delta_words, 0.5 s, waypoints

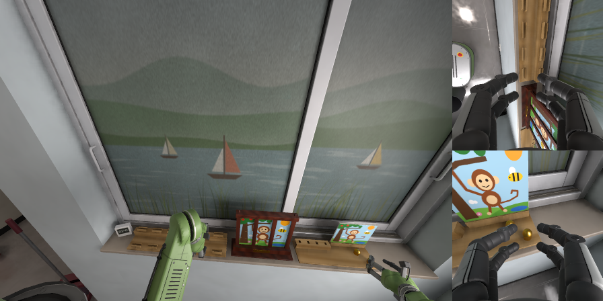R 667 744 364, 29 50 82, 94 -1 -33, 32, tips 19 -24 146, 18 24 146, -18 23 146, -18 -24 146. L -102 594 375, 3 91 42, 7 -42 90, 31, tips 19 24 147, 18 -24 147, -18 -24 146, -18 24 147. Base. Camera 1703, 0 45 89, 100 0 0

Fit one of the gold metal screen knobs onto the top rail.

R right 11 down 21 away 36 tipaway 0 close 1i500500500m500500500r500500500 L right 0 tipaway 0 open 1t500500500i500500500m500500500r500500500 B500500500
